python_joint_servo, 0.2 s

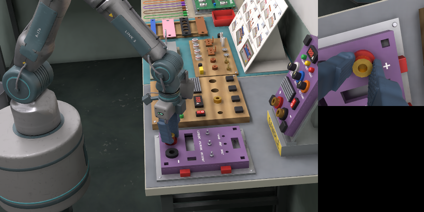R joints 38 24 116 7 41 5, 416 -273 859, 4 8 -100, 74 67 8, 25. Torso joints 87. Base. Camera 2 -1546 1827, 24 81 -54, 94 -33 -7
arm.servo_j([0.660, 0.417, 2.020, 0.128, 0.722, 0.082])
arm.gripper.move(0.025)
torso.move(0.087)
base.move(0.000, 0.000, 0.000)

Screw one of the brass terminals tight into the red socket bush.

arm.servo_j([0.664, 0.405, 2.042, 0.132, 0.670, 0.587])
arm.gripper.move(0.014)
